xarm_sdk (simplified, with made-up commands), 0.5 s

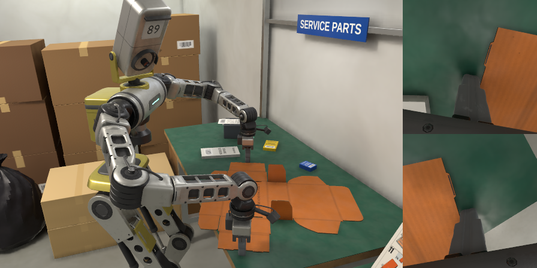R 455 -335 812, 0 -1 -100, 5 -100 1, 0. L 425 247 812, 0 1 -100, 6 -100 -1, 0. Base. Camera 521 -1092 1469, -20 91 -37, 98 21 -4
right.set_servo_cartesian([454.5, -335.1, 812.0, 179.7, 0.0, 2.9])
right.set_gripper_position(0)
left.set_servo_cartesian([424.5, 247.3, 812.1, -179.4, 0.0, 3.5])
left.set_gripper_position(0)
base.move(0.0, 0.0, 0.0)

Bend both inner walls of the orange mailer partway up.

right.set_servo_cartesian([455.0, -320.2, 837.7, 180.3, 0.1, 3.1])
left.set_servo_cartesian([425.9, 232.1, 838.4, -180.2, 0.0, 3.3])
